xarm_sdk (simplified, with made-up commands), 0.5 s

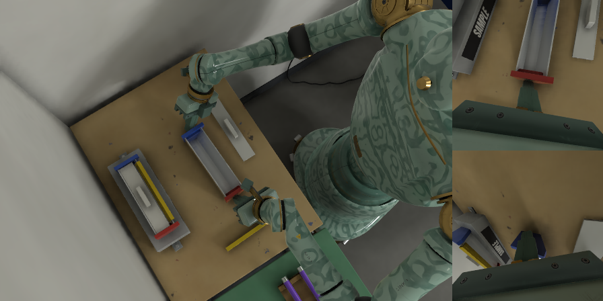R 576 -166 888, 36 43 -83, -79 -33 -51, 0. L 485 64 884, 42 -37 -83, -88 -37 -28, 0. Base. Camera 543 221 2206, -4 -22 -97, -98 21 -1
right.set_servo_cartesian([575.9, -165.6, 888.4, -148.3, 12.7, -59.5])
right.set_gripper_position(0)
left.set_servo_cartesian([485.5, 63.9, 884.4, -161.5, -28.9, -76.3])
left.set_gripper_position(0)
base.move(0.0, 0.0, 0.0)

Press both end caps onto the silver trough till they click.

right.set_servo_cartesian([571.1, -150.5, 887.8, -148.0, 13.9, -58.6])
right.set_gripper_position(4)
left.set_servo_cartesian([489.3, 50.8, 886.7, -161.4, -30.1, -76.7])
base.move(0.1, 0.0, 0.0)
